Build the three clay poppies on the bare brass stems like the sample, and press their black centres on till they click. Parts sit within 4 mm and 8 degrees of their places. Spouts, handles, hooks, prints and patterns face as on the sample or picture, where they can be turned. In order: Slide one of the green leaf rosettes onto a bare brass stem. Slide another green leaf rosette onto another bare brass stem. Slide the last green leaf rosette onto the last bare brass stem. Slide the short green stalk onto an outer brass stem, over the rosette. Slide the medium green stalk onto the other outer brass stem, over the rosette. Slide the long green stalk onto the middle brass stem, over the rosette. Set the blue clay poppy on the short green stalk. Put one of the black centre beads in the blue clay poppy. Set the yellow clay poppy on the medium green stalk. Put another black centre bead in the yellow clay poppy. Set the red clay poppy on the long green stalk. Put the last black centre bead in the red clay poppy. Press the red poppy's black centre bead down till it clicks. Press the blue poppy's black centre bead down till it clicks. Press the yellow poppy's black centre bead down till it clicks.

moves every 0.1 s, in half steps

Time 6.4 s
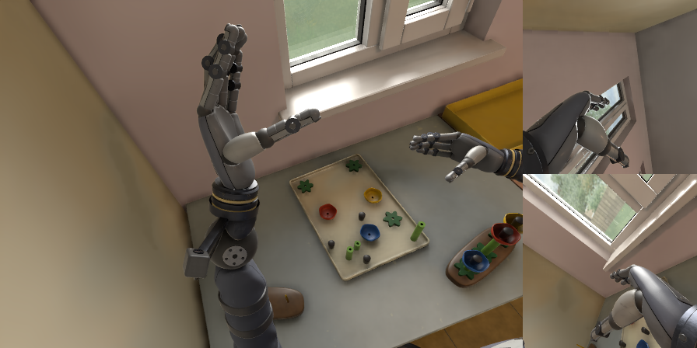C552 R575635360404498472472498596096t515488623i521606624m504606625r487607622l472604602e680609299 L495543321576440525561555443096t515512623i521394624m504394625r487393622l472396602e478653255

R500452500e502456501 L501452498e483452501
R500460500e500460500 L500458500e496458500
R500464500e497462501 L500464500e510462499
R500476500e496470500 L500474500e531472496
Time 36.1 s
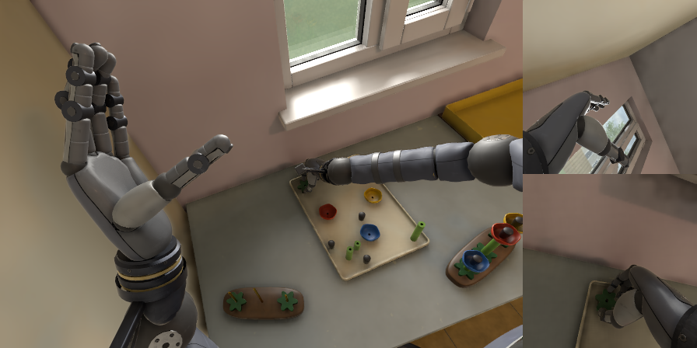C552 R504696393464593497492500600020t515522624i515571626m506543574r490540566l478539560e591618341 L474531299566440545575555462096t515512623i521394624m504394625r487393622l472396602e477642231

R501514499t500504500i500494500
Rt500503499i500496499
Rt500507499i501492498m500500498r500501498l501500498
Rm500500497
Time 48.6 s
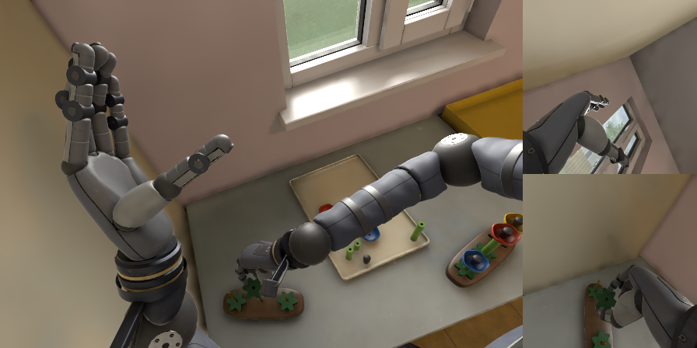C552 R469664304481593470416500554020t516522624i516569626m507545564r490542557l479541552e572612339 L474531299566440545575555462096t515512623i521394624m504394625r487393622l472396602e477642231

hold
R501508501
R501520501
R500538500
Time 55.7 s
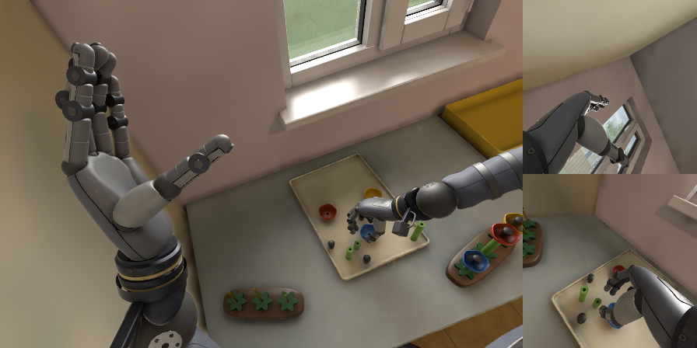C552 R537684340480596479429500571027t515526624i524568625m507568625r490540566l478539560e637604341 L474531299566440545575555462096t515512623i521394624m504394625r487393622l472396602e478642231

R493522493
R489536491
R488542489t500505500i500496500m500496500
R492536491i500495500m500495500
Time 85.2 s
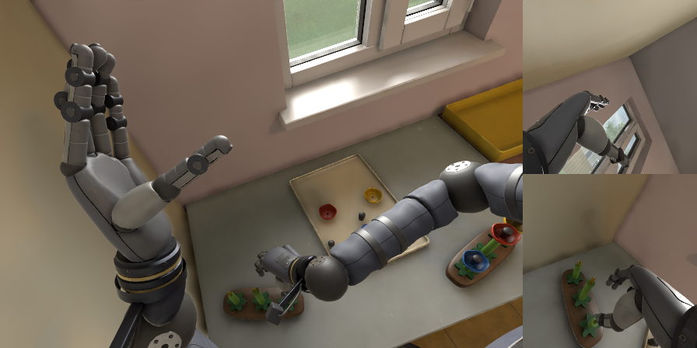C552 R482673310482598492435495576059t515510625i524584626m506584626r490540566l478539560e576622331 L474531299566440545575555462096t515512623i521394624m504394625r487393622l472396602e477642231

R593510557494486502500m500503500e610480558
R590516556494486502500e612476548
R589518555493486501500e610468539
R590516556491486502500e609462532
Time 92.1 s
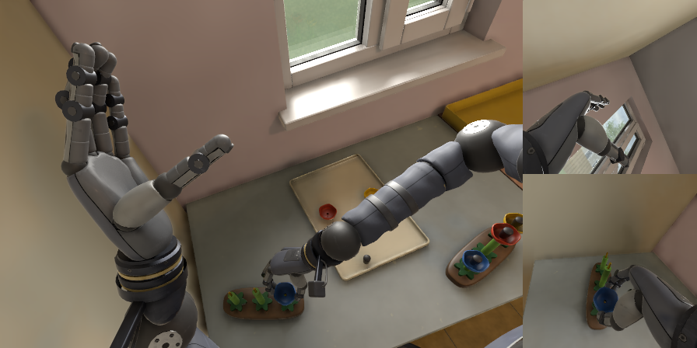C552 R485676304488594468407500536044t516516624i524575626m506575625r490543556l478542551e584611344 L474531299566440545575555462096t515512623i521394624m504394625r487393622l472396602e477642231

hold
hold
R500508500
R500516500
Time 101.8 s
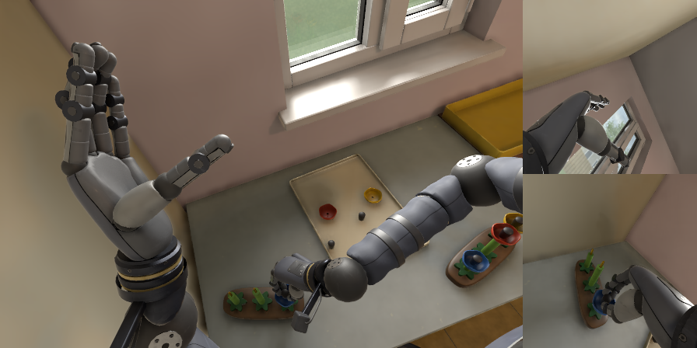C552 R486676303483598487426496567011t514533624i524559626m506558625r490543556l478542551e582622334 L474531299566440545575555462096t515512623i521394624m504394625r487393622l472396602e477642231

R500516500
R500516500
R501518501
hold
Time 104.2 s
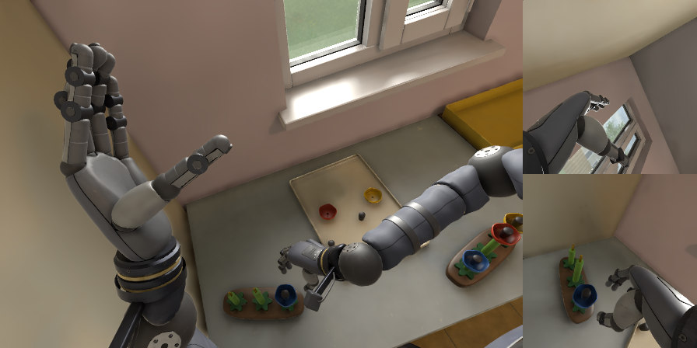C552 R495675313480597488434496575056t515512624i524583626m506583625r490540563l478539558e593621338 L474531299566440545575555462096t515512623i521394624m504394625r487393622l472396602e477642231

R575512573497524503500r500500502e584490514
R573510574497524503500r500500502e582486511
R573512574497526503500e579484508
R575512572497526503500e576482505
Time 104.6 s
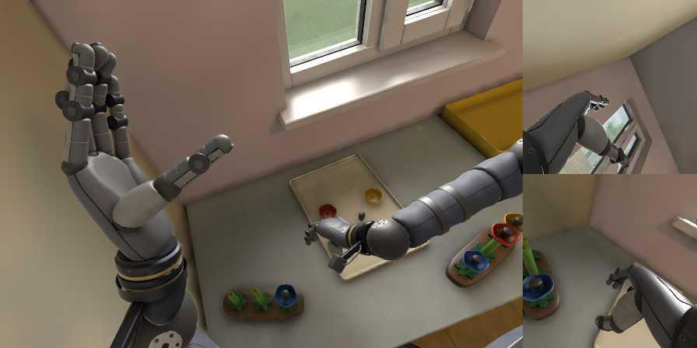C552 R509677327476597490447496584062t515508624i524585625m506585625r490540565l479539560e611618340 L474531299566440545575555462096t515512623i521394624m504394625r487393622l472396602e477642231

R575512573497524503500e574478502
R575512573497524503500e571476499
R575510575498524504500e567474497
R573512574497524503500e561474497
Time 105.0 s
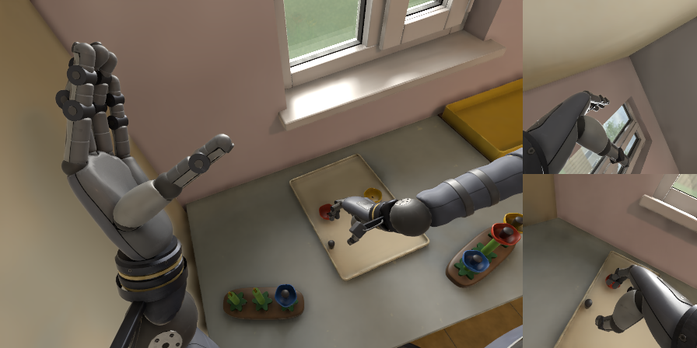C552 R525679343472596492463497593062t515508624i524585625m506586625r490540566l479539560e626613340 L474531299566441545575555462096t515512623i521394624m504394625r487393622l472396602e477642231

R573512574497524503500e557474495
R573512574497524503500e551472495
R576512574497526503500e547472493
R575512573497526503500e542474493
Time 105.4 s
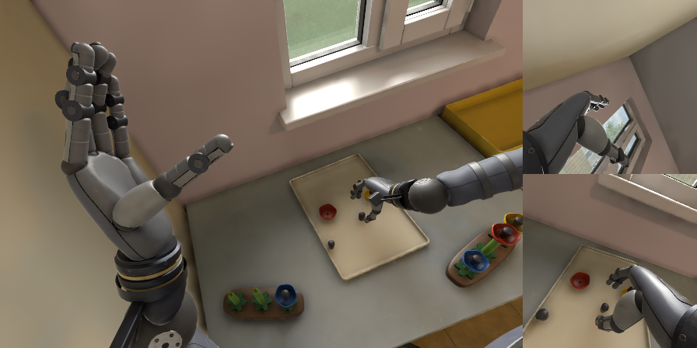C552 R541682359469595495481498598062t515508624i524585625m506586625r490540566l479539560e638607339 L474531299566440545575555462096t515512623i521394624m504394625r487393622l472396602e477641231

R570510569498524504500e534478494
R563508562500520503500
R547506547499516501500
R529504530499510501500
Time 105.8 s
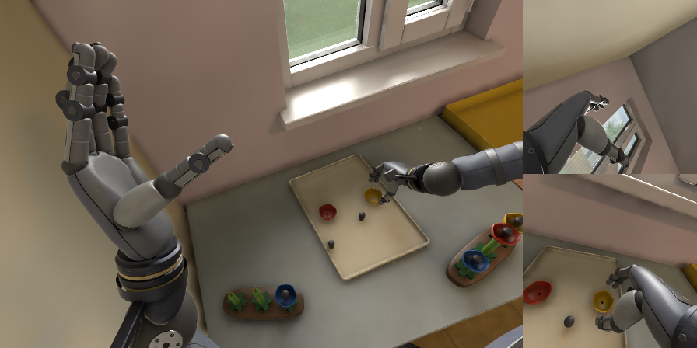C552 R555684374466594500497499600062t515508624i524585625m506586625r490540566l479539560e644603337 L474531299566440545575555462096t515512623i521394624m504394625r487393622l472396602e477642231

R513502512500504500500
hold
R500500500
hold
R499502501
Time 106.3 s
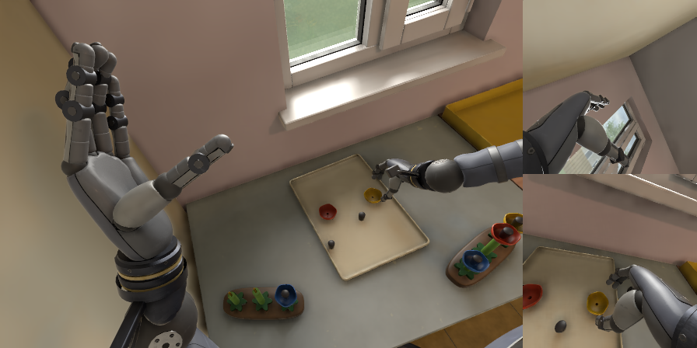C552 R558684376466594500500500600062t515508624i524585625m506586625r490540566l479539560e645603337 L474531299566440545575555462096t515512623i521394624m504394625r487393622l472396602e477642231

R496510501500498500500
R490520501500494500500
R484534500500490500500
R484540500500488500500t500505500i500496500m500496500
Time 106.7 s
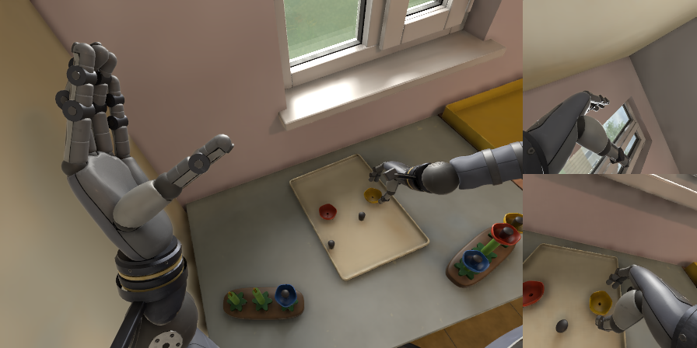C552 R556689377466594499496500600062t515508624i524585625m506586625r490540566l479539560e643605337 L474531299566440545575555462096t515512623i521394624m504394625r487393622l472396602e477642231

R489536499500492500500t500506500i500495500m500495500
R494526500i500495500m500495500
Rt500505500i500495500m501495500
Rt500504500i500495500m501495500
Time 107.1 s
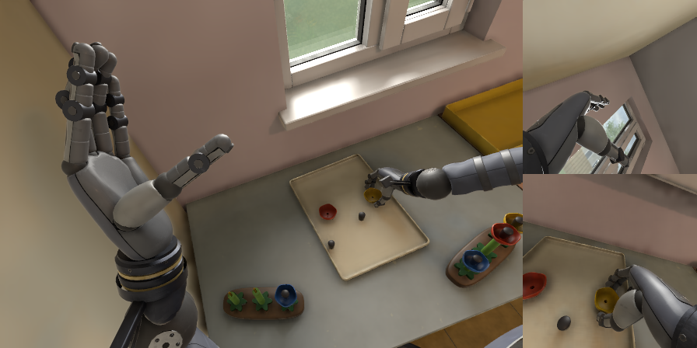C552 R554694377466594497493500600050t515514624i524579625m506579625r490540566l479539560e640608337 L474531299566440545575555462096t515512623i521394624m504394625r487393622l472396602e477642231

R500500500t500504500i500495500m500495500
Rt500499500i499500500m500495500
Rt500503500i499498500m500499500
Rt500510499i499496499m500497499r500500498l500500498
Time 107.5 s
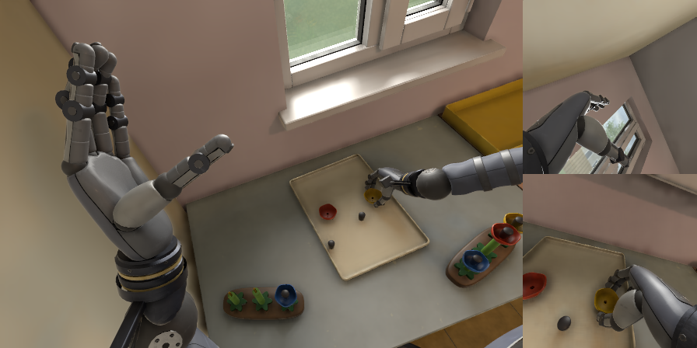C552 R554694377466594498493500600047t515514624i524577626m506575626r490540566l479539560e640608337 L474531299566440545575555462096t515512623i521394624m504394625r487393622l472396602e477642231

Rt501517498i499492499m500495498r500500497
Rt501517498m500493498r500500497l500500497
R500498500t501517497i500491499m500492498r500500497
R500486500r500500497l501501498
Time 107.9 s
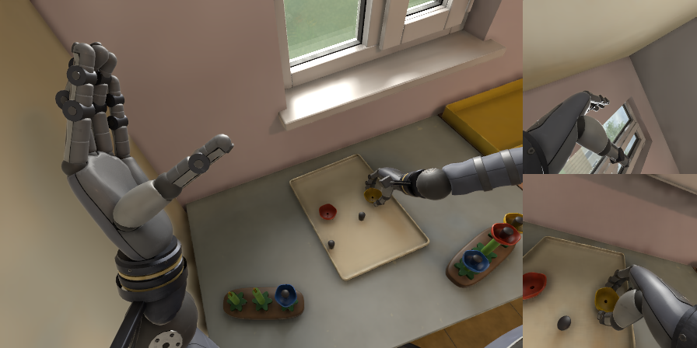C552 R555694376466594497493500600044t515517624i524576626m507576625r490540562l479539557e640608337 L474531299566440545575555462096t515512623i521394624m504394625r487393622l472396602e477642231

R500470500r500500497l501501498e508478509
R497448497r500500497l500501498
R492434494500498500500
R474434483500496500500r500501498l500500498
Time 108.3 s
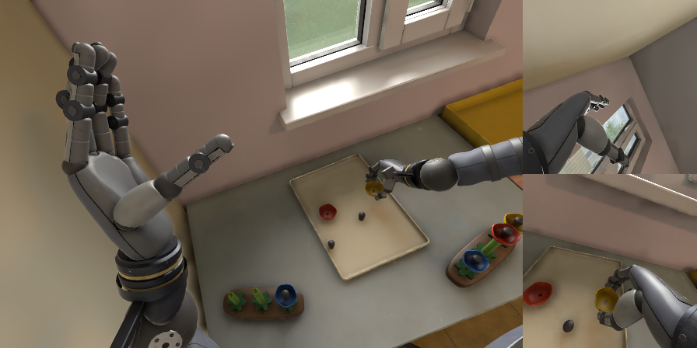C552 R553683376466594498492500600044t515517624i524576626m507576625r490540559l479541554e643603339 L474531299566440545575555462096t515512623i521394624m504394625r487393622l472396602e477641231

R451442469500492500500
R430460455500488500500r499501498l500501498e469506517
R420472448500486500500e454518517
R416480444500486500500e444526515
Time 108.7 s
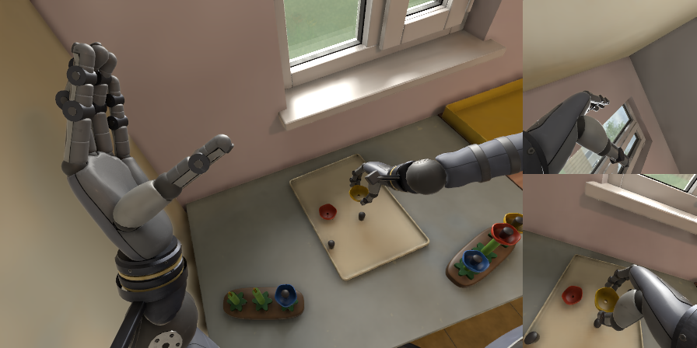C552 R538674366466594495484500599044t515517624i524576626m507576625r490541557l478542552e637604342 L474531299566440545575555462096t515512623i521394624m504394625r487393622l472396602e477642231

R414482442500488500500t502516497r500502499l500500499e440528513
R414482442500488500500e434528510
R417480443499486501500e432526507
R416480444500486500500e429522507
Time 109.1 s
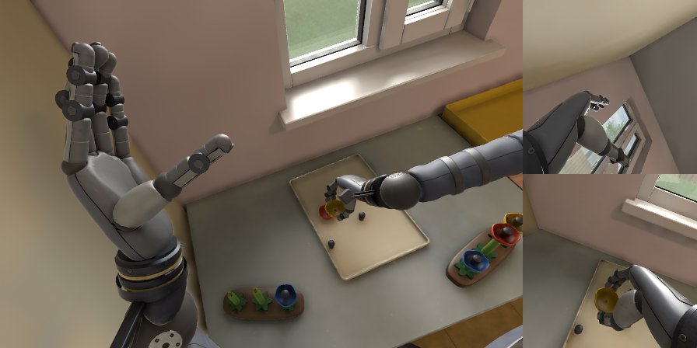C552 R520670353467594491474500597044t515516624i524576626m507576625r490543556l478541551e623610344 L474531299566440545575555462096t515512623i521394624m504394625r487393622l472396602e477642231

R416480444500486500500e422522505
R414482442500488500500e421520501
R416482444500488500500e418516498
R416480444500486500500e418512495
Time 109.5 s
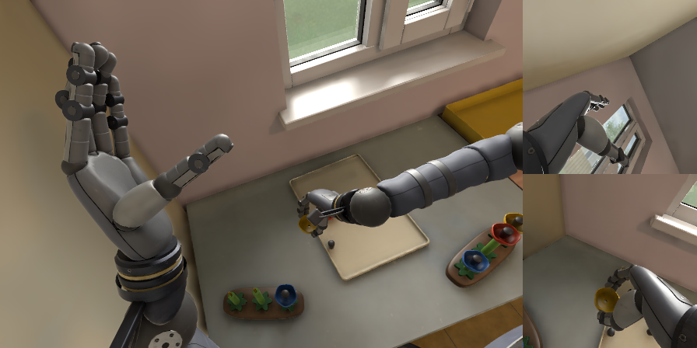C552 R501666341468594488465500594044t515516624i524576626m507576625r490543556l478541551e606614344 L474531299566440545575555462096t515512623i521394624m504394625r487393622l472396602e477641231

R417480443500486500500e417510491
R416480444500488500500e414506488
R416480444500488500500e414504485
R416482441499486501500e416500481
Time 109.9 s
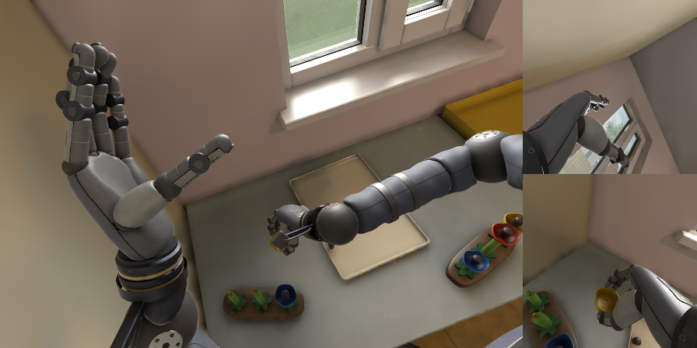C552 R486663330470594485457500590044t515516624i524576626m507576625r490543556l478541551e587615342 L474531299566440545575555462096t515512623i521394624m504394625r487393622l472396602e477642231

R416482444499486501500e416496478
R416482444500486500500e417494472
R417486443501486501500e418494468
R424502447501488501500e427496463 Le503500503
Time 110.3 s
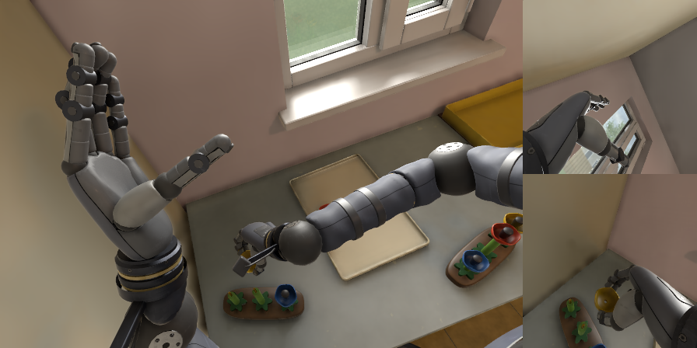C552 R465660316471594482447500585044t515516624i524576626m507576625r490543556l478541551e569614336 L474531299566440545575555462096t515512623i521394624m504394625r487393622l472396602e477642231

R435518456500490500500e441500461
R459526472e465506470
R484530488e486508481
R497520497
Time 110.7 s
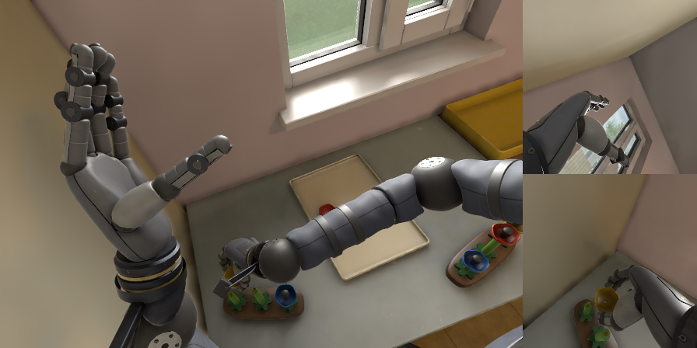C552 R457665311472594481444500583044t515516624i524576626m507576625r490543556l478541551e560615329 L474531299566440545575555462096t515512623i521394624m504394625r487393622l472396602e477642231

hold
hold
hold
R495500494
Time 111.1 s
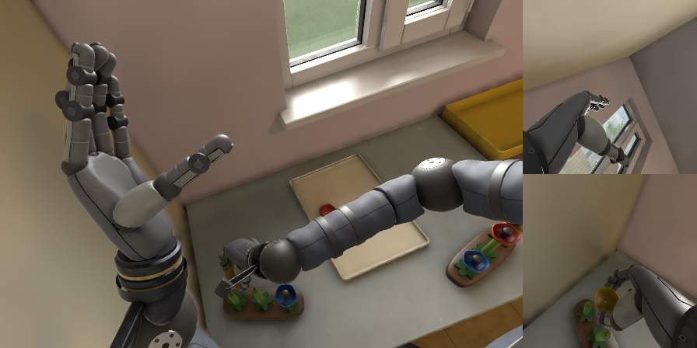C552 R457665311472594481444500583044t515516624i524576626m507576625r490543556l478541551e561615329 L474531299566440545575555462096t515512623i521394624m504394625r487393622l472396602e477642231

R488500484500504500500
R482502473500506500500
R476504467500506500500
R482508476
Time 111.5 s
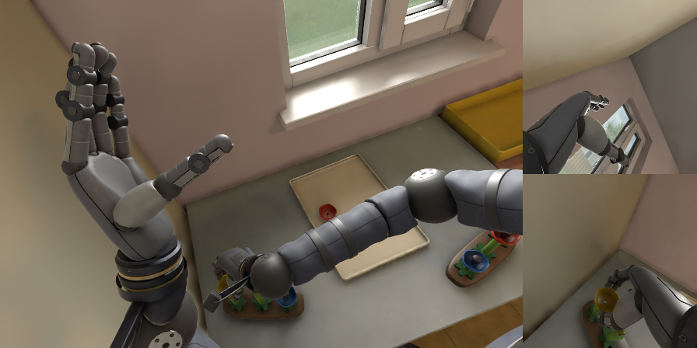C552 R454666306471594482447500585044t515516624i524576626m507576625r490543556l478541551e556616324 L474531299566440545575555462096t515512623i521394624m504394625r487393622l472396602e477642231

R491510487500502500500
R497508497
hold
hold
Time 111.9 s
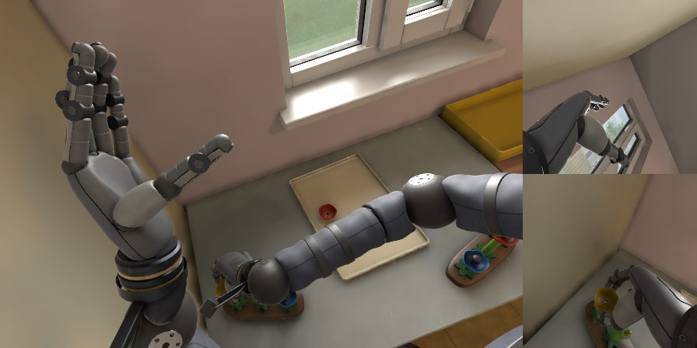C552 R452668305471594482447500585044t515516624i524576626m507576625r490543556l478541551e555617322 L474531299566440545575555462096t515512623i521394624m504394625r487393622l472396602e477642231

hold
R499502499i498490498
R499506499
R501508499
R501508499
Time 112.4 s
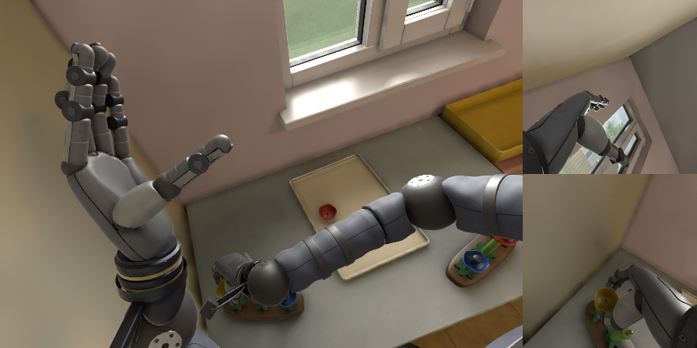C552 R452669304471594482447500585044t515516624i523576625m507575625r490543556l478541551e555617321 L474531299566440545575555462096t515512623i521394624m504394625r487393622l472396602e477642231

R500506500
hold
hold
hold
R501508499
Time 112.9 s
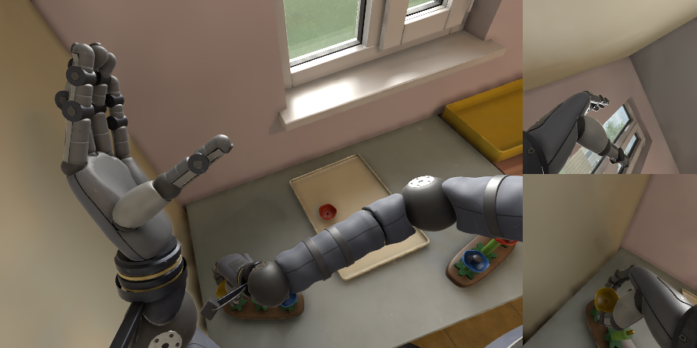C552 R452669304471594482447500585044t515516624i523576625m507575625r490543556l478541551e555617321 L474531299566440545575555462096t515512623i521394624m504394625r487393622l472396602e477642231

R501516499
R500518500
R500516500t501513498i500493499m500494499
R501510499t500504500i500498500m500498500
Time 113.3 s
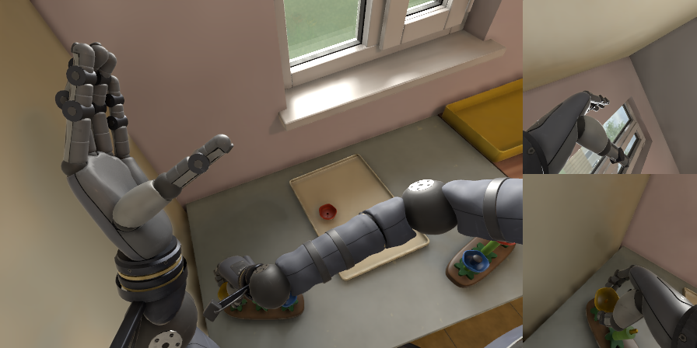C552 R452673304471594482447500585044t515516624i523576625m507575625r490543556l478541551e555618320 L474531299566440545575555462096t515512623i521394624m504394625r487393622l472396602e477642231

Rt500499500i500501500m500501500
Rt500498500i500502500m500502500
R501500501t500497500i500503500m500503500
Rt500496500i500504500m500504500
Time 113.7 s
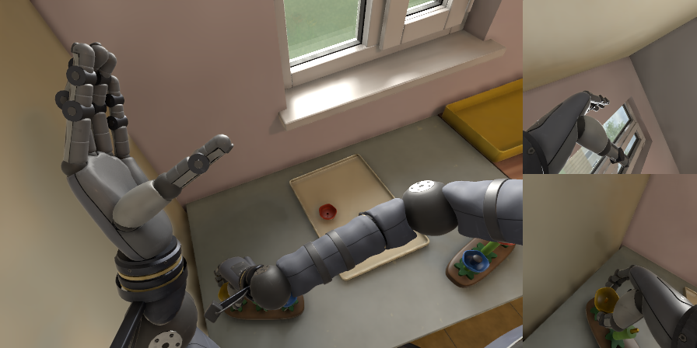C552 R452674304471594482447500585050t515513624i524578625m507578626r490543556l478541551e555619320 L474531299566440545575555462096t515512623i521394624m504394625r487393622l472396602e477642231

Rt500497500m500504500r500498504l500499501
Rt500499500r500499504l501498505
Ri500501500r500498507l501499504
Rm499501500
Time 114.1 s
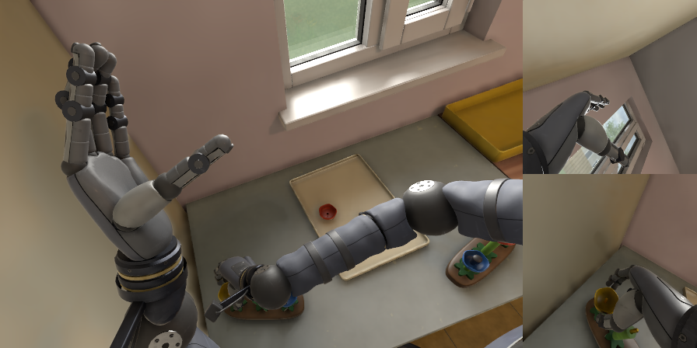C552 R452673304471594482447500585055t515511624i524581625m507582626r490541561l478540555e555619320 L474531299566440545575555462096t515512623i521394624m504394625r487393622l472396602e477642231

R500500500r500500503l500500502
Rr500500502
Rr500500502l500500502
R500498500r500500502
R500486500l500500502e498492510
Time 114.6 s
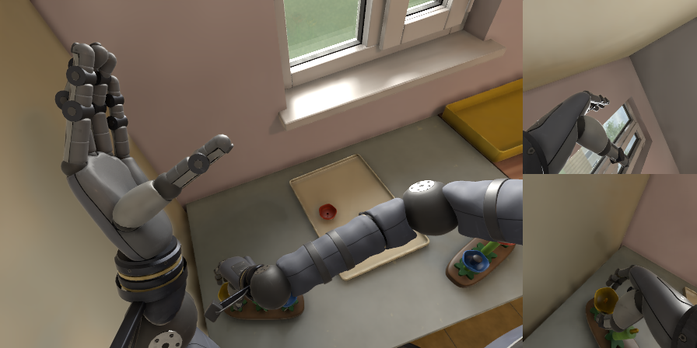C552 R452673304471594482447500585056t515511624i524582625m506582626r490540565l478540558e555619320 L474531299566440545575555462096t515512623i521394624m504394625r487393622l472396602e477642231

R505470503r500500501e502488517
R523450514e516486534
R544438525t500505500i500496500m500495500l501499501e534486547
R562438536501504499500t500512500i500488500m500488500e548488554
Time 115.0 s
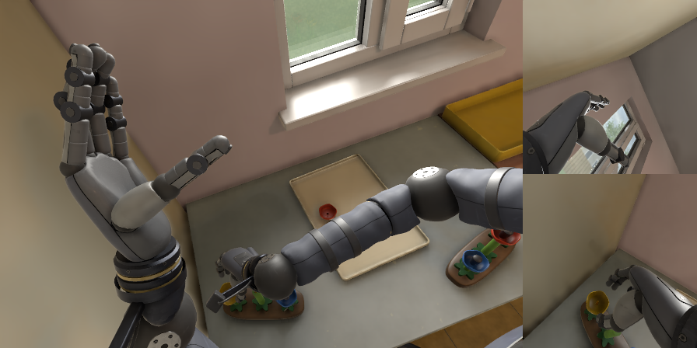C552 R457664307471594482448500585054t515512624i524581625m506581626r490540566l478539559e559616327 L474531299566440545575555462096t515512623i521394624m504394625r487393622l472396602e477642231

R574444541502510496500t500512500i500488500m500488500e552490550
R581456543503520492500t500505499i500498499m500498499e550492541
R587470543504528489500t501517496i499492498m500492497r500500498l500501498e543496531
R589490544505532488500t499500500i500499500m500499500r499500500l500501500e543504521
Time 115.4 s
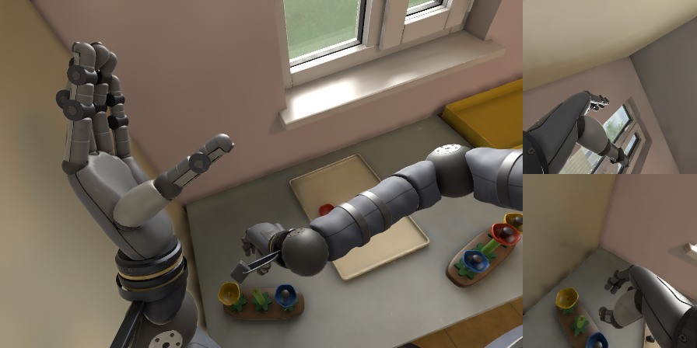C552 R472655315473595487457500590034t515523624i524572625m506572625r490540566l479539560e569614336 L474531299566441545575555462096t515512623i521394624m504394625r487393622l472396602e477642231

R592508544505532488500t501510498i500493499m500493499r500500499l500500499e547508517
R589528544502522490500t500495502i501502501m500501501r500500501l500499501
R585544545t501507499i500497500m500497499r500500499l500500499
R581558543500502497500t499494501i500503501m500503501r500500501l500500501
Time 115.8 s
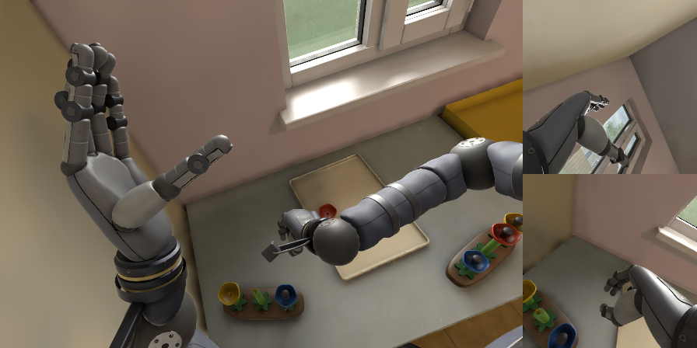C552 R493659326478597494474500597022t516530623i524567625m506567624r490540566l478539559e583617340 L474531299566440545575555462096t515512623i521394624m504394625r487393622l472396602e477642231

R577564539e586506512
R573568537t499494501e583500509
R571566538e579500505
R569564535e574500499
